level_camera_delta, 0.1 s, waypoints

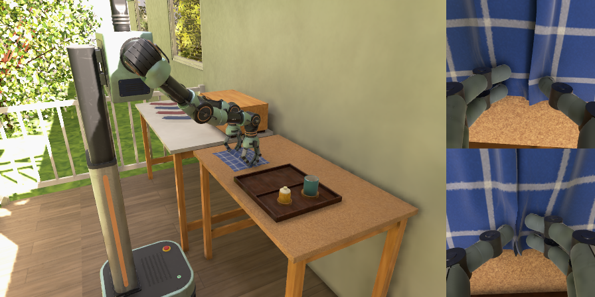R 133 661 1364, 2 100 0, 90 -2 44, 11, tips 0 -16 144, 12 13 146, -12 13 146. L 49 660 1549, 1 100 1, -90 1 -44, 30, tips 0 28 145, 12 -18 146, -12 -21 147. Base. Camera 677, -1 39 92, 100 2 0

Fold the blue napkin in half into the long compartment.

R500503500500500500503t500498501i500501501m500501501 L498505499499500501482t500493499i500502499m500504499 B500500500
